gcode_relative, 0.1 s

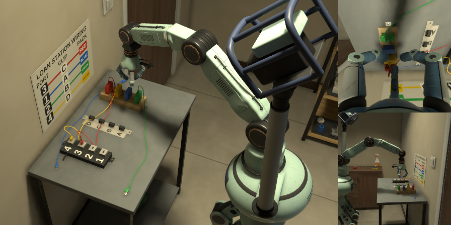R 599 -195 166, -1 1 -100, 53 85 1, 27, tips 0 -21 132, 18 11 133, -19 11 132. Base. Camera -17 1139 1435, 22 -68 -70, -93 -36 5

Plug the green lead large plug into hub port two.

G91 G1 X-8.4 Y18.7 Z-0.9 A0.3 B0.2 C-6.3 S27.0
